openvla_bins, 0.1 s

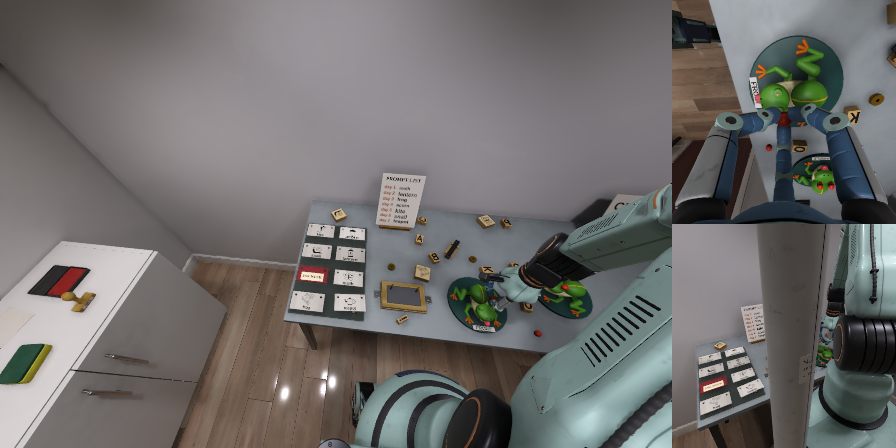R 463 217 651, -1 60 80, 64 -61 47, 11, tips 0 -13 145, 12 7 145, -12 7 145. Base. Camera 768, 0 -61 -79

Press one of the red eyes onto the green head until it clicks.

133 134 132 129 127 126 25 128 128 128 128 128 128 128 128 128 128 128 128
